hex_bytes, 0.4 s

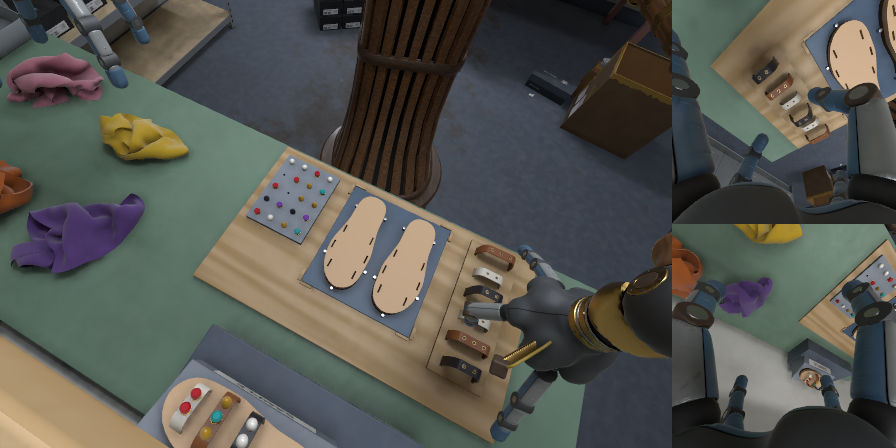R -377 355 438, -2 96 -28, 81 -15 -57, 195, tips 0 -110 179, 109 0 179, 0 109 179, -109 0 179. L 317 540 57, 2 100 5, -94 0 34, 89, tips 0 58 179, 146 0 157, 0 -50 179, -146 0 157. Camera 743, 5 91 42, 100 -6 0

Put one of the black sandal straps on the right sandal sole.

7F37C87EB80E7E881F0008008008008008008008008008008008008009697EF9548117DA8C3B418007817DF7E180081F80088E7CC825800821
